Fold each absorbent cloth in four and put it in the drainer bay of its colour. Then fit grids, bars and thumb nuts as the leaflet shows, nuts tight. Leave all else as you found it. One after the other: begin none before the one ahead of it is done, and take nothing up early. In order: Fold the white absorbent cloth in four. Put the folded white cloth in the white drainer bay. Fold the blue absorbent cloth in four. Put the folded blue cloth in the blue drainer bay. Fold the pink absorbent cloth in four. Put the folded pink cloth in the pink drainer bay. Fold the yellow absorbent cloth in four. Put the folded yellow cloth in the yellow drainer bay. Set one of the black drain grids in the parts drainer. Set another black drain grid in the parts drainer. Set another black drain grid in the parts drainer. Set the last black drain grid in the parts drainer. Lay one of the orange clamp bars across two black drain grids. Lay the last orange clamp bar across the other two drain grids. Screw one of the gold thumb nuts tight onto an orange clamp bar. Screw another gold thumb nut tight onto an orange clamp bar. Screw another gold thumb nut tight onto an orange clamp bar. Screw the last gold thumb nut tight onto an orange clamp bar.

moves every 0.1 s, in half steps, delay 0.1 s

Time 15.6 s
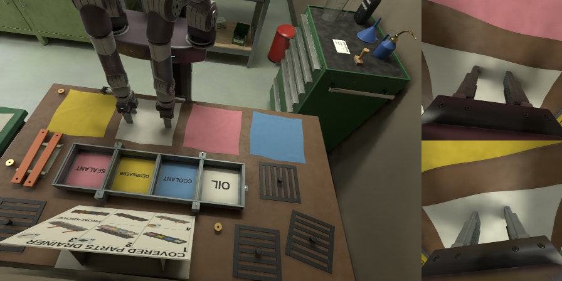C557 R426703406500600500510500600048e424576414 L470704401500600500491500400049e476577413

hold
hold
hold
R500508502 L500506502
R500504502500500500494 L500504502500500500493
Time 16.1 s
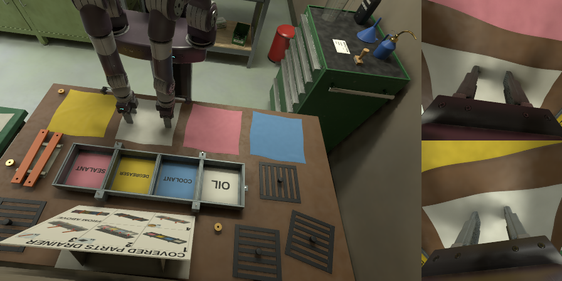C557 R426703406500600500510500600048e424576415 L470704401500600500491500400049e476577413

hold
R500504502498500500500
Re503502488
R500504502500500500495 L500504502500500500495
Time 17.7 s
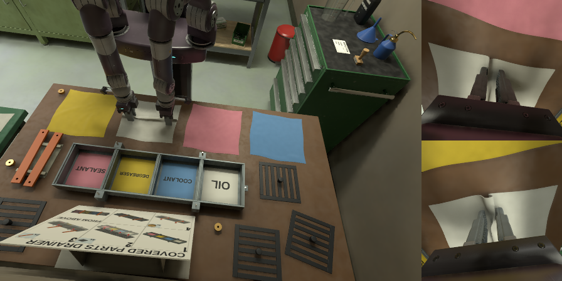C557 R426703406500600500510500600022e424576415 L470703401500600500490500400021e476577414

hold
R500504500498500500494 L500504502500500500495
Re503502488
Re503502486
Re505502485
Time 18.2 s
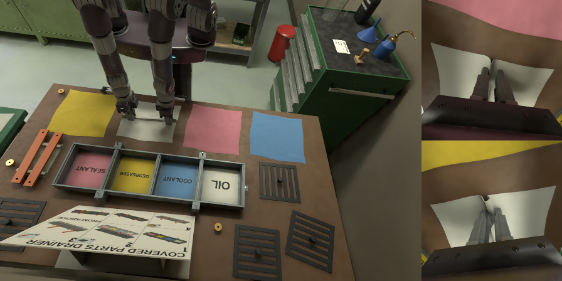C557 R426703406500600500510500600016e424576415 L470703401500600500491500400017e476577414

R500504502500500500494 L500504502500500500493
hold
R498504502500500500497 L502504502500500500497
hold
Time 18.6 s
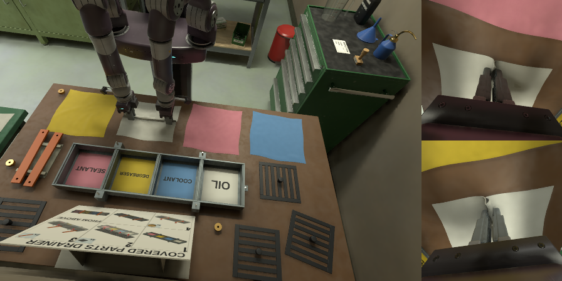C557 R426703406500600500510500600007e424576415 L470703401500600500491500400006e476577414

hold
hold
hold
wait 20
L500504502500500500495
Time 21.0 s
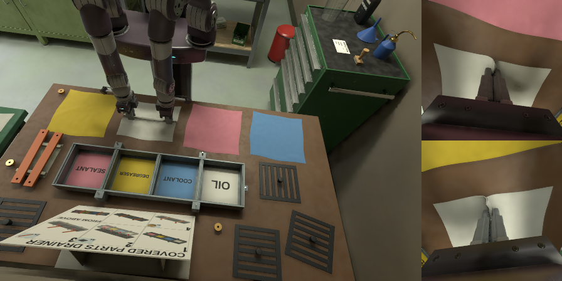C557 R426703406500600500510500600007e424576415 L470703401500600500491500400006e476577414

hold
hold
hold
hold
hold
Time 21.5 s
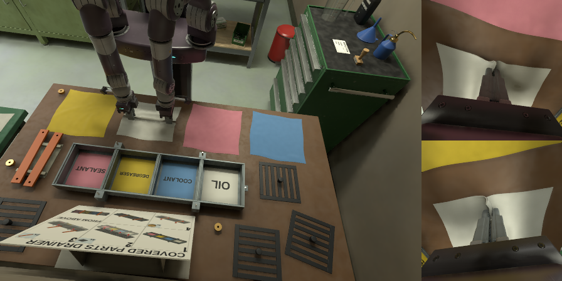C557 R426703406500600500510500600007e424576415 L470703401500600500491500400003e476577414

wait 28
R500496502e497498512 L502494504e500504496
R500486502e498490516 L502486504e502488502
R500478502e498482516 L500478502e503482508
R498474502e496478517 L500474502e505480510
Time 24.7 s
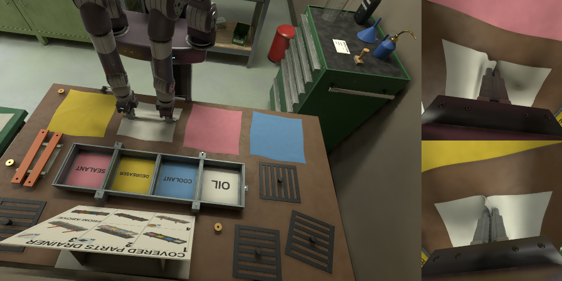C557 R426701406500600500510500600007e423574418 L470702401500600500491500400002e476575414

R500470502e494478519 L500472504e505478512
R500468502 L500468502e510474515
R500466502 L500464502
R500464502 L500464502
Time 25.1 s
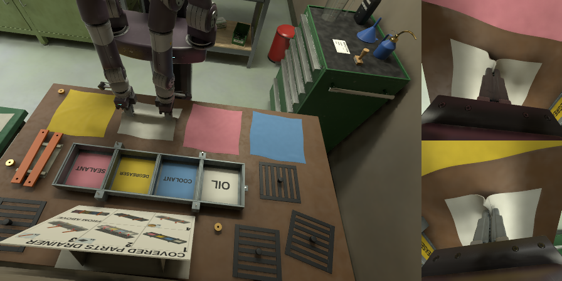C557 R426695406500600500510500600007e422569422 L470695401500600499491499400002e478569418

R500462502 L500462502
R500460502 L500460502
R498460502 L502462502
R500462502 L502462502
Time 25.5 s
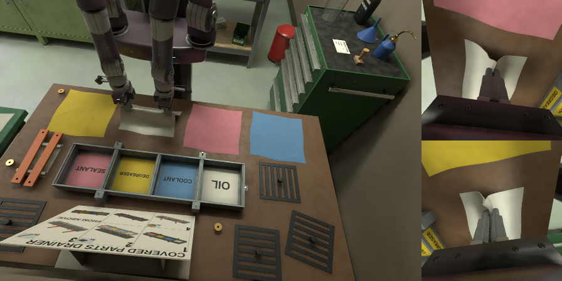C557 R426687406500600500510500600007e421562426 L470687401500600500491500400002e480562422

R500464502 L500466502
R500466502 L500468502
R498470502 L500470502
R500474500 L500472502
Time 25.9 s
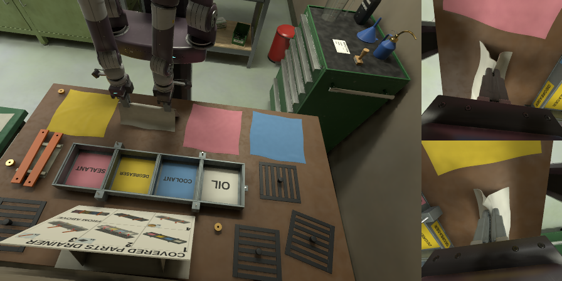C557 R426680406500600500510500600006e419557431 L470680401500600499491499400002e482557426

R500476502 L500476502
R500478504 L500480502
R500486504 L500486502
hold
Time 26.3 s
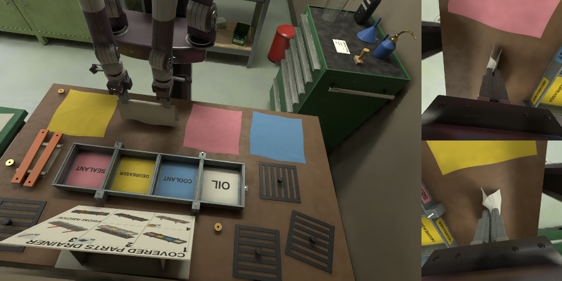C557 R426675406500600500510500600006e419554434 L470676401500600500491500400002e483554428

hold
hold
hold
hold
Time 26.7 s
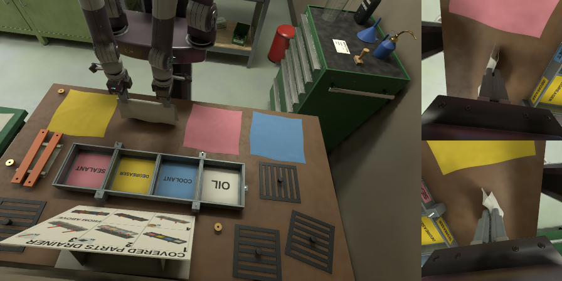C557 R426675406500600500510500600006e419554434 L470675401500600500491500400002e483554428

hold
hold
hold
hold
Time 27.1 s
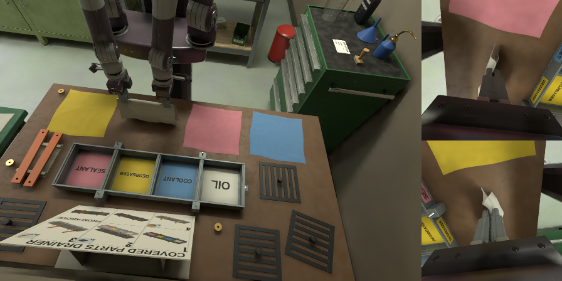C557 R426675406500600500510500600006e419554434 L470675401500600500491500400002e483554428

hold
hold
hold
hold
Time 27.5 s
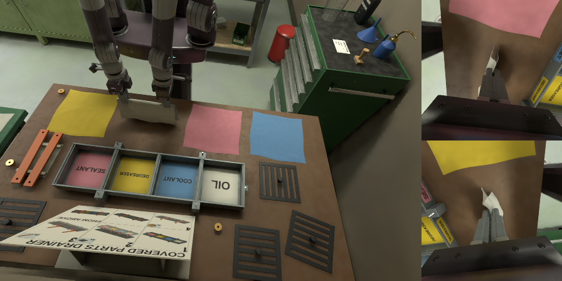C557 R426675406500600500510500600006e419554434 L470675401500600500491500400002e483554428

hold
hold
R503498526 L505498528
R505496552 L508496553
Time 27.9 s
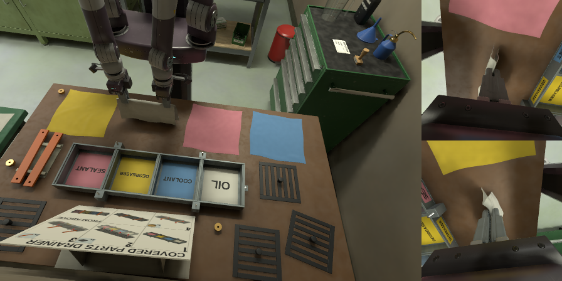C557 R426675407500600500510500600006e419553435 L470675402500600500491500400002e483554429

R504496562 L508496561
R504498556 L508496555
R505498544 L507498544
R503498532502500500495 L504498534
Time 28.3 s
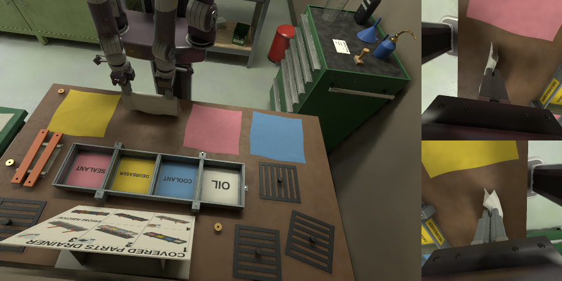C557 R427675419500600499510501600005e420551440 L472675414500600499491499400002e484552435

R502500522 L503498524
R502500516 L502500516
R501504508 L501504506
R500506500 L500506498
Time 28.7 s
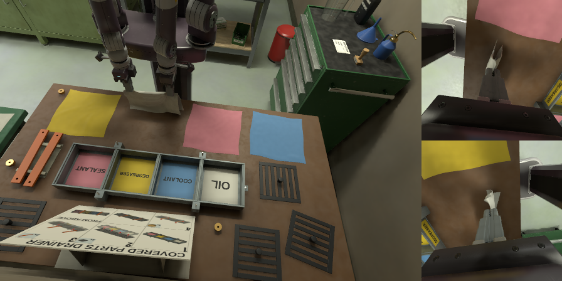C557 R427675422500600500510500600002e420551441 L472675417500600500491500400002e483551437

R499512492 L499510492
R499514488 L499514488
R498516482 L498518482
R497518476 L497518476
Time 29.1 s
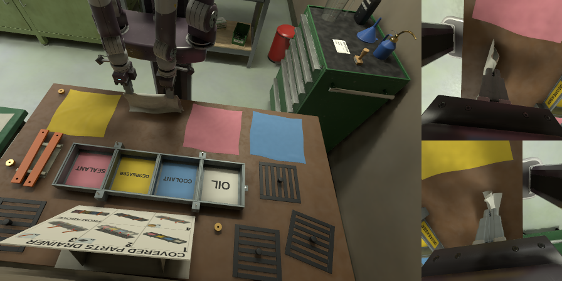C557 R427678419500600500510500600002e421553437 L472678414500600500491500400002e482554433

R495520472 L497518472
R497520468 L497520468
R496520466 L496522466
R496522466 L496522466
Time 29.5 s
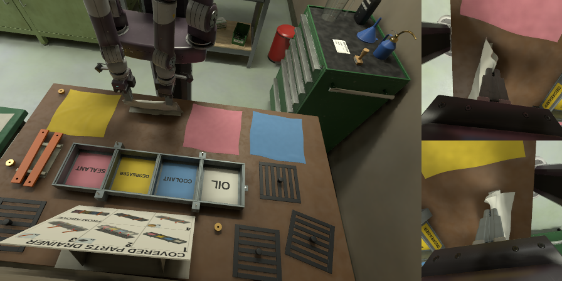C557 R427683413500600501510499600002e421558431 L471683408500600500491500400002e481558427

R497522468 L497520468
R497522470 L497520470
R495522472 L497520470
R495520472 L497522472
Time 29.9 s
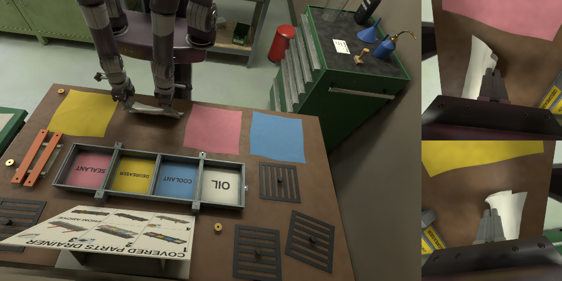C557 R426688406500600501510499600002e421563425 L470688401500600500491500400002e480563421

R497520472 L497522472
R497522472 L497522472
R497522474 L497520472
R497520474 L497520474
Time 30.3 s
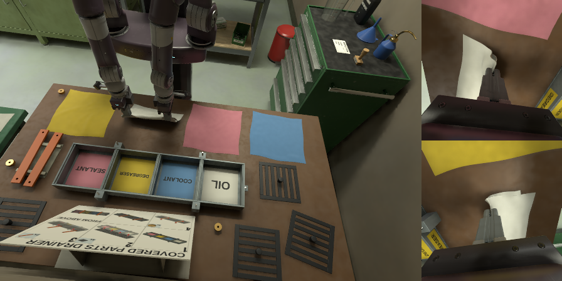C557 R425693400500600501510499600002e420569420 L470693395500600500491500400002e479569416

R497518474 L497520476
R497518476 L498518478
R498516480 L498516480
R498514482 L498514482
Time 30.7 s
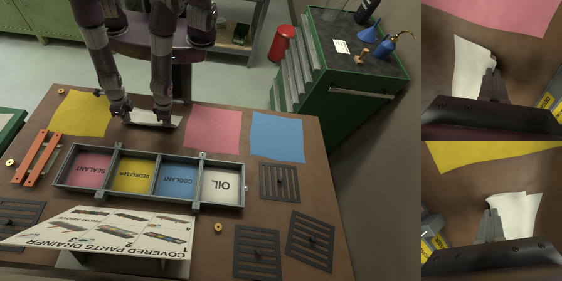C557 R425697394500600501510499600002e420573417 L469697390500600500491500400002e478573412

R498512484 L498512482
R498512484 L496512482
R499512486 L499510486
R499508486 L499508488
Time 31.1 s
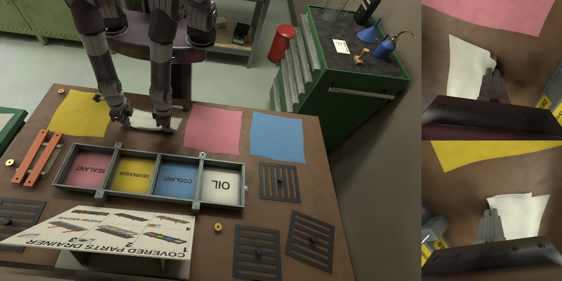C557 R424700391500600501510499600002e420577414 L469700386500600500491500400002e478577410

R499504492 L499504494
hold
hold
hold
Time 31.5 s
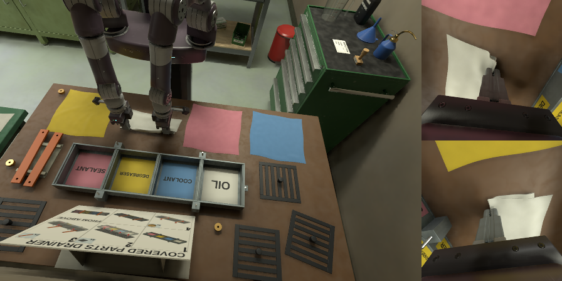C557 R424701390500600500510500600002e419577413 L469701385500600500491500400002e478577409

hold
hold
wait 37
R500498500500500500514 L500500500500500500514
R500498498500500500521 L500500500500500500520
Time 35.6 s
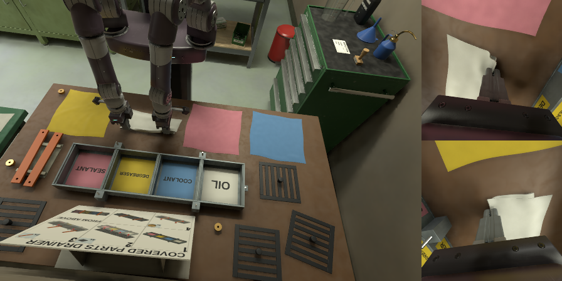C557 R424701389500600500510500600016e419577413 L469701385500600500491500400007e478578409

R500498496 L500498498
R500498496 L500498496
R499498492 L499498492
R499498486498500500503 L499498488500500500504
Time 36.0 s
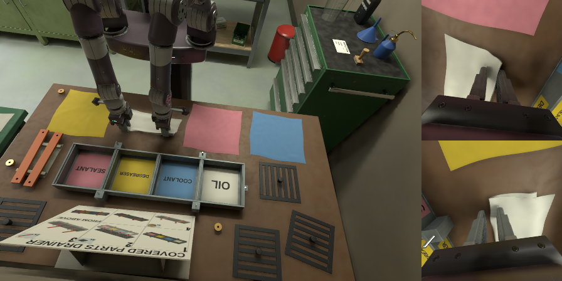C557 R424701388500600500510499600023e419578413 L469701384500600500491500400022e478578409

R498498480 L498498482
R498496478 L498496478
R496496482 L498496482
R497496488500500500505 L499494486500500500504
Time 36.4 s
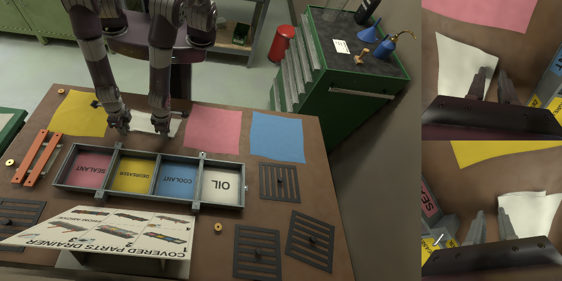C557 R424700384500600500510500600026e419579412 L468700379500600500491500400026e478579407

R499490494 L500490496
R502482500 L500484500
R500476504 L500478502
R500474504500500500504 L500474504500500500505
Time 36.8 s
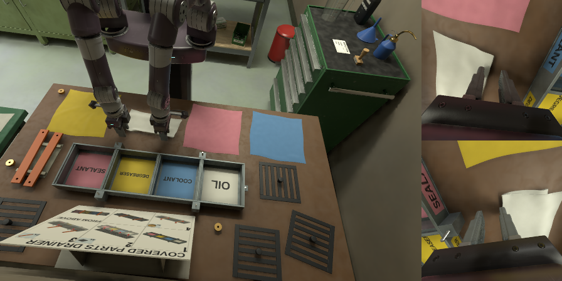C557 R424698383500600500510500600031e418576413 L468698378500600500491500400030e479577408

R498472504 L503470506
R497472510500500500503 L505472512
R496470521 L508472519
R495470529 L511472525500500500504
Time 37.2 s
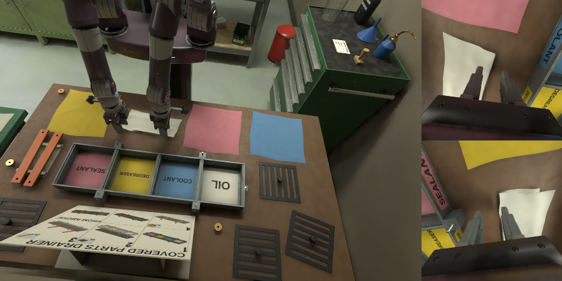C557 R423692385500600500510500600038e418571416 L469692380500600500491500400035e480572411

R492470537 L516470535
R490470543502500502504 L520468540500500500503
R489468549 L523468546
R489470547500500500500 L521470544
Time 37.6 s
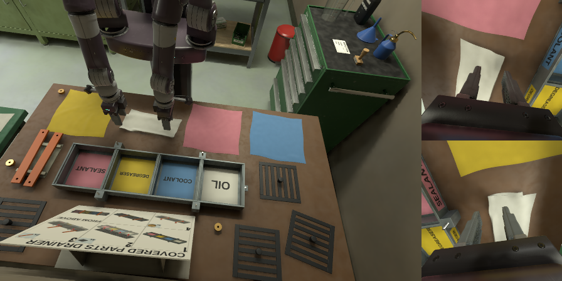C557 R421685393500600500510500600042e416564422 L473685388500600499490499400042e483564417

R491480533 L513480531
hold
hold
hold
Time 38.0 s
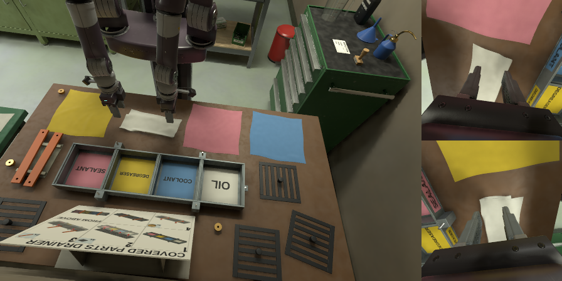C557 R420683397500600500510500600042e416561425 L474683392500600500491500400042e484562419

hold
hold
R510516499 L492516497
R519534494500500500504 L483536490
